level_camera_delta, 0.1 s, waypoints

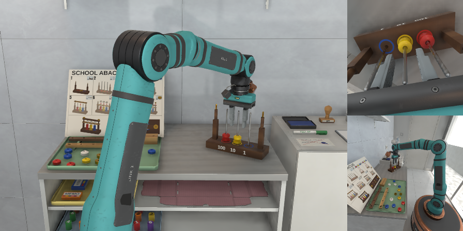R 246 488 1388, 0 100 0, -85 0 52, 38. Camera 599, 0 31 95, 100 0 0

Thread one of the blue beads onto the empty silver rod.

R499455500501500500500
